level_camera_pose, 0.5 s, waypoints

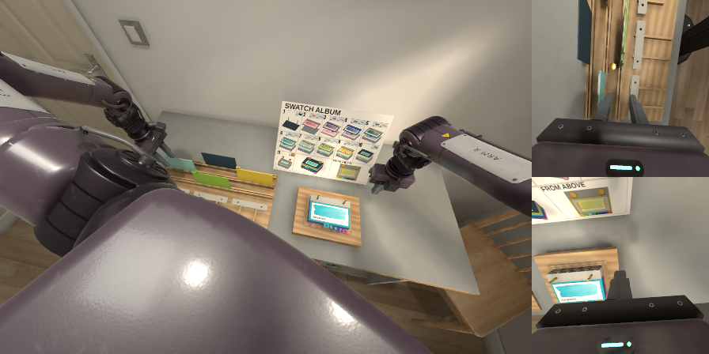R 385 599 314, 1 100 0, 98 -1 -21, 0. L -368 582 437, 25 96 -8, -21 -2 -98, 31. Base. Head 39 58. Camera 752, 0 85 52, 100 0 0
R596650329501600500598499479000 L408646359525596492479498402031 B500500500 E500500

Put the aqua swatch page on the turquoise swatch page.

L402646361525597493479498402031
